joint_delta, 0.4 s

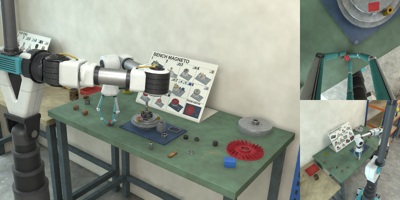R joints 87 72 -90 133 -96 87 47, 330 -234 24, 0 0 -100, -97 -26 0, 18, tips 0 -21 199, 4 2 199, -17 10 199. Torso joints 319. Base. Camera -922 -1222 791, 79 49 -38, 53 -85 1

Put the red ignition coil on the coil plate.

R506503506500510507519482t500509498i492495496m510494497 B500500500
